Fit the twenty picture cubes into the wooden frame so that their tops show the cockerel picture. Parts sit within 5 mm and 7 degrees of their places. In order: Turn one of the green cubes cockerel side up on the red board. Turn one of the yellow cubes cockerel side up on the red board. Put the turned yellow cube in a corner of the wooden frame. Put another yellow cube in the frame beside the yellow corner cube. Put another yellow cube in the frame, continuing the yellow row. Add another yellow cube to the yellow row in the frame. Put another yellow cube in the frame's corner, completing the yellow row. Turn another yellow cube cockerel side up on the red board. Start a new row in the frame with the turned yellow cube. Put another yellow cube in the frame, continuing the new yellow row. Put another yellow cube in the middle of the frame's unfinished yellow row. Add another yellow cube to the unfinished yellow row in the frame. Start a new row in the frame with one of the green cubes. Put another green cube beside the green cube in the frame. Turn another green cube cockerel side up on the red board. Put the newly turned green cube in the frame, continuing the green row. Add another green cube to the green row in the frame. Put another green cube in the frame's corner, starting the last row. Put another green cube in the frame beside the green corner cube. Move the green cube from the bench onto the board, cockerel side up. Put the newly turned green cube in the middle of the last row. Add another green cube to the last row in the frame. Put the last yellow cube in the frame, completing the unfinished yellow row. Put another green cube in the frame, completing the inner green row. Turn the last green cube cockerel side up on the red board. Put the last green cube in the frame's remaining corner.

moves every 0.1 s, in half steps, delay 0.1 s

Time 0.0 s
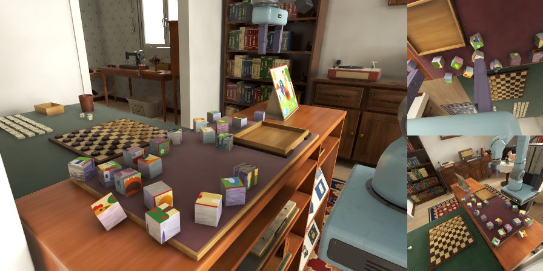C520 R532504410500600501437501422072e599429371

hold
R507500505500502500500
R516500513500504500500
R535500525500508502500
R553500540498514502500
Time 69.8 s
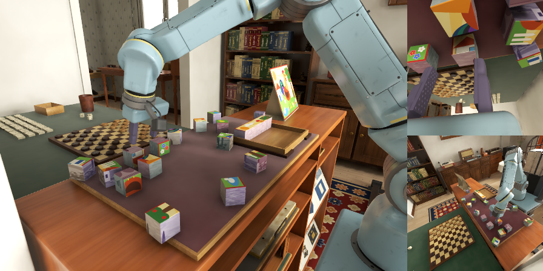C520 R456554394478596517439500421052e542474382

R502500502
hold
R500500500
hold
hold
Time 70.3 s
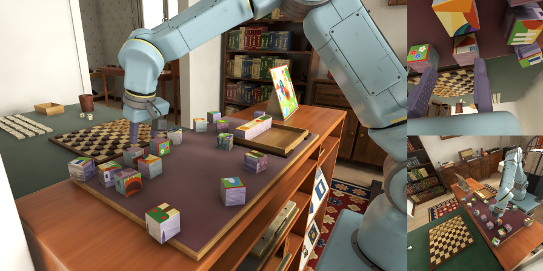C520 R456554394478596517439500421052e542474382

R495506503503500505500
R491514507509500509500
R486528510516500517500
R482538513519500525500
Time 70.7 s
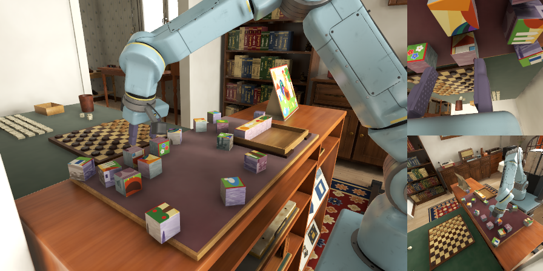C520 R455555395475595520439500421052e542474381

R480540515520500527500
R480538515522500528500
R482532511519500523500
R489522506512500516480
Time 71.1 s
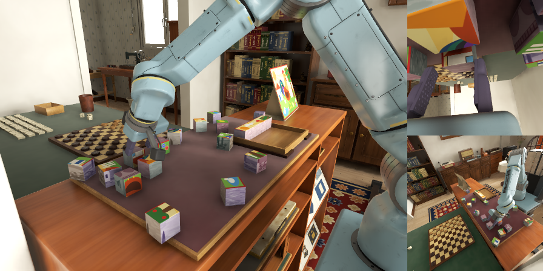C520 R450564398458584533439501421052e539474374

R497510506507500509500
hold
R502500502
hold
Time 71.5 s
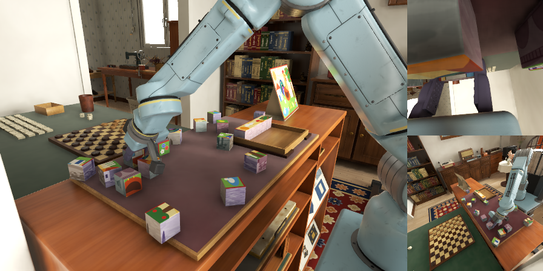C520 R449567399451579538439500421039e536474368

hold
R500492500500500500490
R500480500
R500460500
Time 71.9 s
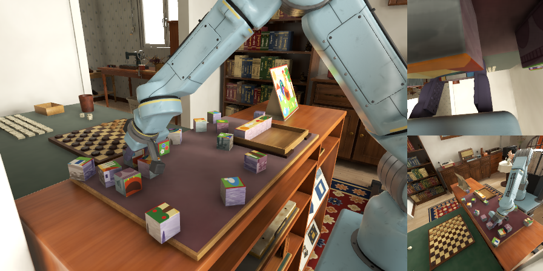C520 R449566399451579538439500421039e536474368

R504446501498502500500
R519446507493512493500
R537452512486524486500
R562466517477538478500
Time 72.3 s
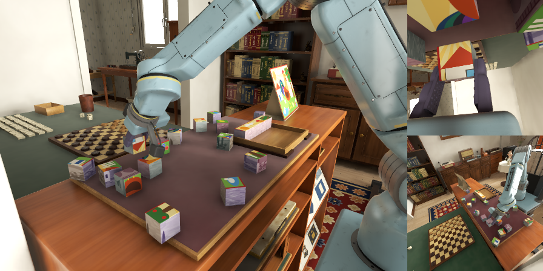C520 R451556400455581538436500423039e542471371

R586480521466552471500
R602488523454564469500
R604492522449566474500
R604492522446568480500
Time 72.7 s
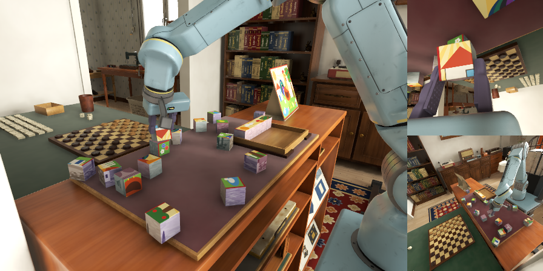C520 R468551405484595528412499452039e549468376

R600494519444568486500
R598500521442568493500
R596502522443568502500
R594508522442568510500
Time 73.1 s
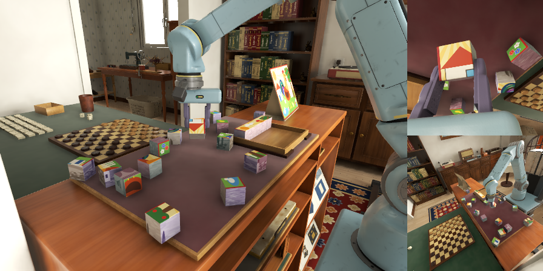C520 R491549409499600490400499503039e559465383

R593514524443570518500
R589516527448568525500
R586516531453568529500
R582520530459564532500e567498526
